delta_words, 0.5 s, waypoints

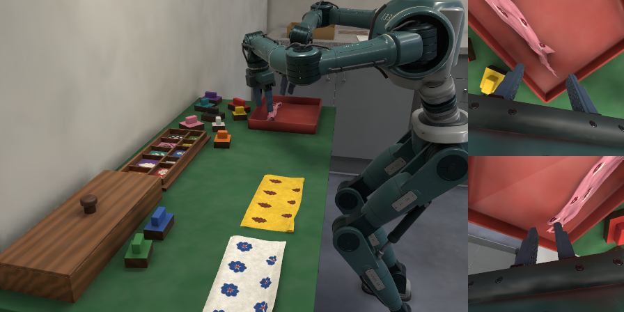R 192 417 1563, -15 97 21, -85 -2 -53, 26. L 100 421 1398, 16 98 7, 43 -1 -90, 66. Base. Camera 490, 0 40 92, 100 0 0

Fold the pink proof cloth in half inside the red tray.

R right 7 down 1 near 50 tipaway 6 ccw 18 tipleft 6 L left 2 down 4 away 15 tipaway 2 cw 18 tipright 5 open 12
